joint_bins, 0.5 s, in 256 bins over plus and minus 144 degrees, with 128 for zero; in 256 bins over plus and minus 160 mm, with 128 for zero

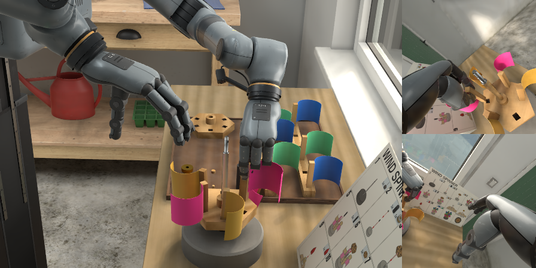R joints 53 124 -59 134 -108 30 -131, 466 -295 379, 22 1 -98, 97 6 22, 96, tips 17 -13 122, 29 106 123, 6 107 125, -18 107 121. L joints 44 26 -50 92 64 -61 -20, 562 -62 199, 0 -5 -100, -25 97 -4, 0, tips 16 -35 123, 24 -56 124, 6 -45 63, -14 -43 56. Torso joints 779. Base. Camera 828 -1047 812, -31 83 -47, 93 36 2

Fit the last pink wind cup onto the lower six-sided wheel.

128 128 128 128 128 128 128 255 128 128 128 128 128 128 128 128 128 128 128 128 128 128 128 127 128 129 127 0 128 128 128 128 128 128 128 128 128 128 128 128 128 128 128 128
